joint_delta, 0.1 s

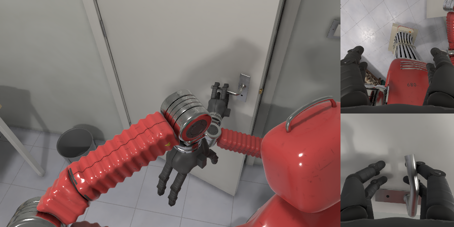R joints 31 12 -46 94 119 98 -111, 598 -251 985, 64 -77 -3, 10 4 99, 38, tips 18 -31 147, 18 23 145, -18 20 145, -18 -30 146. L joints 131 45 -77 130 -42 101 14, 246 156 1253, 0 0 -100, 20 -98 0, 126, tips 18 74 147, 18 -74 147, -18 -74 147, -18 74 147. Torso joints 463. Camera -45 340 1931, 55 -29 -78, -54 -84 -7

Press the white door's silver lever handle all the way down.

R502495502495484493555506i500507501m500500501r500499500 L499500499500499500499500
